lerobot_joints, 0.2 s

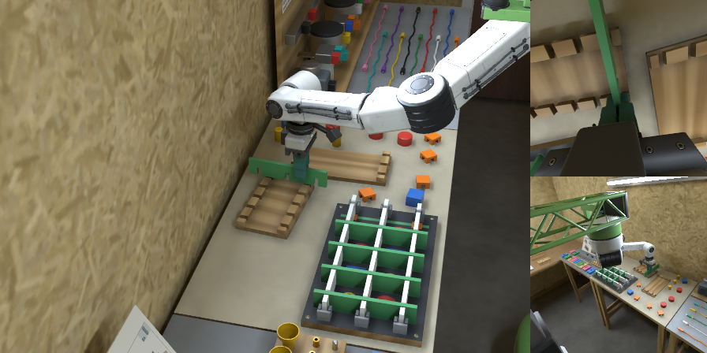R joints -58 71 99 76 -73 -77 -17, 832 135 60, 1 0 -100, -8 -100 0, 8. Torso joints 554. Base. Camera 474 1520 1081, 25 -77 -59, -96 -28 -4
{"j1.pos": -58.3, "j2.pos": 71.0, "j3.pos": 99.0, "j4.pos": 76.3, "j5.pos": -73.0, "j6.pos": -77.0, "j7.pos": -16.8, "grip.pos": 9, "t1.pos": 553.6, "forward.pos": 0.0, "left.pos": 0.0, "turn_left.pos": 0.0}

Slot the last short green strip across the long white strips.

{"j1.pos": -60.7, "j2.pos": 72.4, "j3.pos": 98.9, "j4.pos": 80.4, "j5.pos": -73.7, "j6.pos": -78.5, "j7.pos": -18.0, "grip.pos": 0, "t1.pos": 552.9, "forward.pos": 0.0, "left.pos": -0.1, "turn_left.pos": 0.0}
